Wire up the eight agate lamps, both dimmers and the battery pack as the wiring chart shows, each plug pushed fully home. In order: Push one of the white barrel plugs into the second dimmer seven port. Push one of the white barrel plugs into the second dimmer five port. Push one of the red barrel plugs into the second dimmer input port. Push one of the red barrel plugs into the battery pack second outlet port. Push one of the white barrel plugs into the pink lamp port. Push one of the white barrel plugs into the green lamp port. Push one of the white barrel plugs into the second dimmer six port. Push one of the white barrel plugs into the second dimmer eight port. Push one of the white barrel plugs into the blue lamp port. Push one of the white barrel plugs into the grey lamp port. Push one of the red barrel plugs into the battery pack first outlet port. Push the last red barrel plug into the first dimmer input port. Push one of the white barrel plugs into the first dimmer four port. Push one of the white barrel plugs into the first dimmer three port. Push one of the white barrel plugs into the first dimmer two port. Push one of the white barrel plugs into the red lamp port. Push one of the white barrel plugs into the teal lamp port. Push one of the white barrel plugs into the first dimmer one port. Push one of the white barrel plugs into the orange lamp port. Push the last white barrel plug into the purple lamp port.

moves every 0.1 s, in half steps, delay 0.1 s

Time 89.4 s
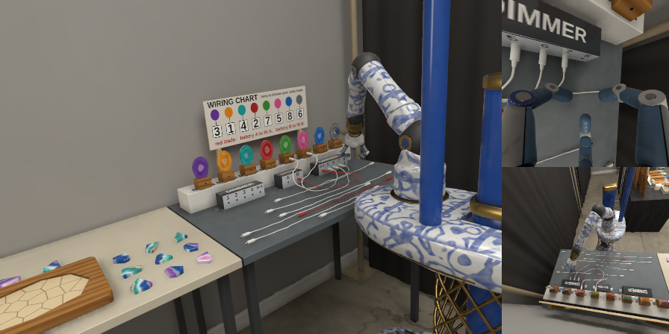C515 R617607660515580558596474511042t500471633i525515633m475514632e599507561

R554500534495562498500
R548508530495558498500
R542522522496550497500
R536534514496538497500
R523530507499524498500
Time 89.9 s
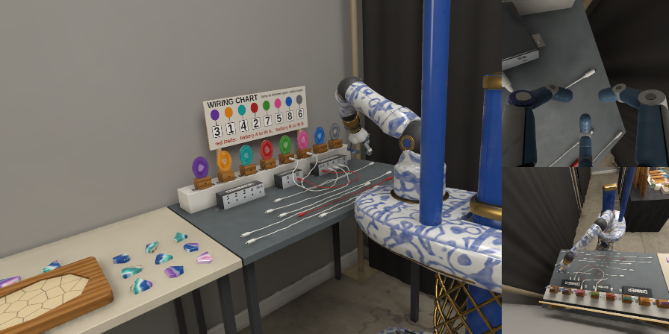C515 R632609668541583538589473463042t500471633i525515633m475514632e590527570

R512516503500512500500
R504506498
hold
R500500500
hold
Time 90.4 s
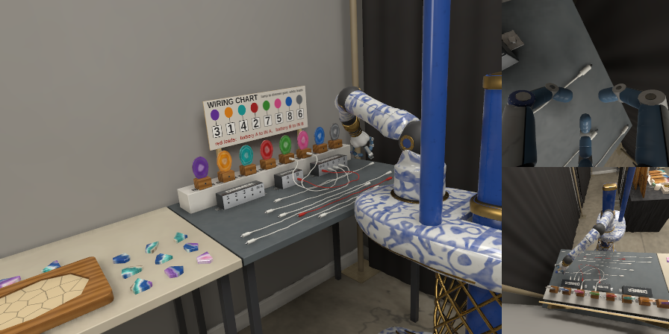C515 R635613668545583532584473453042t500471633i525515633m475514632e591533573

R501500502t500504500i498499500m502499500
R506508508t500509500i493496500m507496500
R510516515499498498500t500512500i490494500m510494500
R514524524499496498500t500500499i498499499m502499499
R519528531500494500500t500505496i490495494m509495494
R520534532500494500500t500501500i496498500m503498500
